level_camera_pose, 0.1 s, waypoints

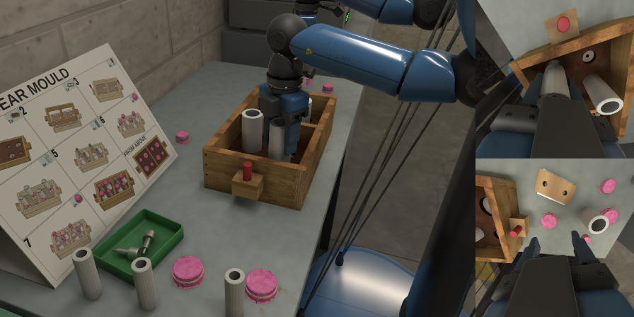R 189 399 1142, 0 100 -1, 7 1 100, 65. L 89 436 715, 0 100 -1, -63 1 78, 47. Base. Camera 555, 0 55 83, 100 0 0
R547600535500600499507501600065 L522609429500600499437501578047 B500500500

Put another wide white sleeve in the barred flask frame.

R549603548500600500508500600065 L522609429500600500437500578045 B500501500
